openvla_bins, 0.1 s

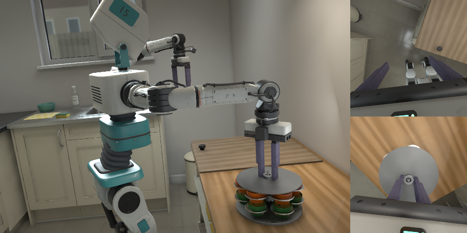R 286 177 922, 9 97 22, 74 9 -67, 32. L 39 -160 1651, 9 97 22, 47 15 -87, 128. Base. Camera 1373, -8 -97 -22

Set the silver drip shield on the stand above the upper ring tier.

128 128 128 128 128 128 91 128 128 128 128 128 128 255 128 128 128
